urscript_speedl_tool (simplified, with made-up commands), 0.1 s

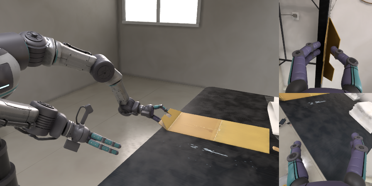R -73 322 518, 84 50 20, 38 -30 -87, 83, tips 0 -50 96, 8 49 97, -8 49 97. L 109 426 901, 95 9 -30, 8 -100 -3, 17, tips 0 14 96, 8 -14 96, -8 -14 96. Camera 428, 0 34 94, 100 0 0

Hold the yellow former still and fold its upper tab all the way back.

right: speedl(in_tool([0.000, 0.000, 0.000, 0.00, 0.00, 0.00]), a=5)
right: rq_move(0)
right: set_thumb([0.000, 0.000, 0.000])
right: set_index([0.000, 0.000, 0.000])
right: set_middle([0.000, 0.000, 0.000])
left: speedl(in_tool([0.000, 0.000, 0.000, 0.00, 0.00, 0.00]), a=5)
left: rq_move(227)
left: set_thumb([0.000, -0.030, 0.000])
left: set_index([0.000, 0.030, 0.000])
left: set_middle([0.000, 0.030, 0.000])
